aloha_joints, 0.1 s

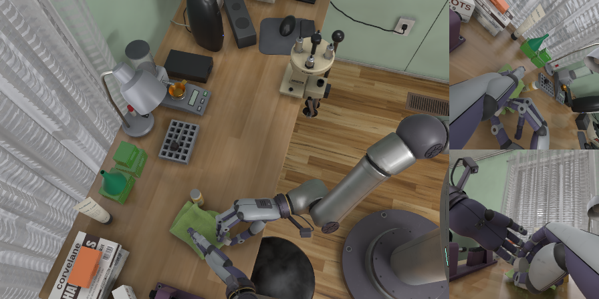R joints -28 69 79 5 -48 10, 728 148 56, 58 62 -54, 73 -10 67, 25, tips 17 31 137, 24 72 138, 6 72 138, -11 28 71. L joints 5 60 38 44 61 22, 720 126 108, -10 -98 -19, -86 -1 50, 34, tips 61 -114 82, 33 -159 105, 5 -170 111, -22 -160 106. Camera 632 315 1025, 14 -39 -91, -98 -18 -7
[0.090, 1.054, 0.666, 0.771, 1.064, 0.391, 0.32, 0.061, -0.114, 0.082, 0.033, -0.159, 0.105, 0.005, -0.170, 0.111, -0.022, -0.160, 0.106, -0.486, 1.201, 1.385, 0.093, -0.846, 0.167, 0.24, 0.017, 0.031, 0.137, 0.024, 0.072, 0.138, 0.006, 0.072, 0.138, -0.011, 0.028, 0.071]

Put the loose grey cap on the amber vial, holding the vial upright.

[0.092, 1.058, 0.668, 0.773, 1.061, 0.386, 0.32, 0.061, -0.114, 0.082, 0.034, -0.158, 0.106, 0.005, -0.169, 0.111, -0.022, -0.161, 0.105, -0.486, 1.201, 1.385, 0.093, -0.846, 0.167, 0.10, 0.017, 0.043, 0.134, 0.024, 0.065, 0.136, 0.005, 0.066, 0.136, -0.011, 0.028, 0.071]
